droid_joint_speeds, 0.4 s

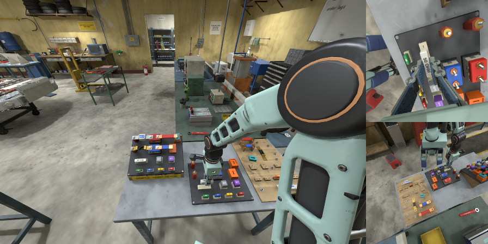R joints -16 20 14 129 -10 32 -78, 352 176 80, 0 -1 -100, 90 43 0, 15. Torso joints 399. Base. Camera 1 168 691, 75 30 -59, 37 -93 0

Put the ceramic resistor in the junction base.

[-0.07, 0.12, -0.04, 0.03, -0.07, -0.14, 0.10, 1.00, 0.000, 0.000, 0.000, 0.000]
